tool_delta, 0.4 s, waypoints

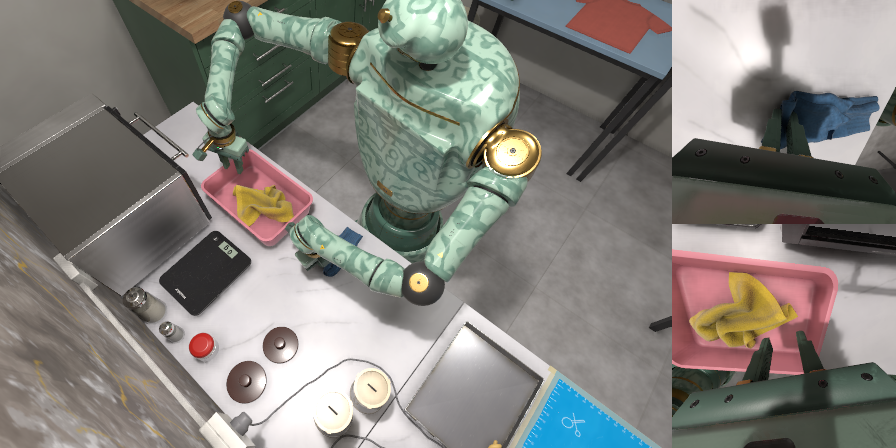R -304 890 700, -3 100 -1, -92 -2 39, 35. L -37 1010 450, 14 99 10, 78 -17 60, 9. Base. Camera 1026, 0 87 49, 100 0 0

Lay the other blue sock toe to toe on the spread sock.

R500500500 L499506509500500500494 B500500500
